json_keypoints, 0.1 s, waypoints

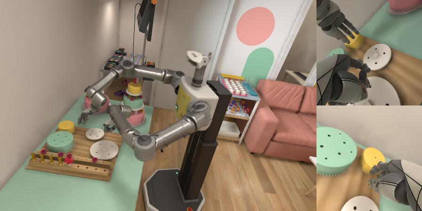R 719 -84 132, -15 8 -98, 82 -54 -17, 28, tips 26 88 116, 33 128 126, 6 136 133, -21 128 127. L 567 22 134, -11 7 -99, -83 55 13, 0, tips 27 -86 102, 31 -119 131, 5 -44 71, -11 -41 64. Base. Camera 616 1122 1027, -25 -83 -50, -97 20 15
{"right": {"points": [737.4, -93.9, 250.5, 699.6, -71.1, 136.4, 738.7, -97.0, 128.2], "thumb": [26.3, 88.2, 116.4], "index": [32.6, 127.8, 125.7], "middle": [5.7, 136.2, 132.8], "ring": [-21.0, 128.5, 127.1]}, "left": {"points": [580.3, 13.9, 252.6, 558.8, 27.9, 134.9, 575.3, 17.0, 132.3], "thumb": [27.3, -85.8, 101.6], "index": [30.8, -119.0, 131.4], "middle": [5.3, -43.7, 70.6], "ring": [-11.0, -40.6, 63.5]}, "base": [0.0, 0.0, 0.000]}

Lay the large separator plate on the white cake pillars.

{"right": {"points": [712.9, -53.9, 235.6, 676.0, -29.5, 121.5, 714.0, -57.1, 113.3], "thumb": [26.3, 89.0, 116.2], "ring": [-20.9, 127.6, 126.5]}, "left": {"points": [559.2, 62.9, 236.6, 536.4, 76.6, 119.2, 553.4, 66.5, 116.4], "thumb": [27.0, -86.2, 102.2], "index": [30.8, -118.9, 131.4], "middle": [5.5, -43.3, 69.8], "ring": [-11.0, -40.1, 64.1]}, "base": [-0.1, -0.1, 0.000]}
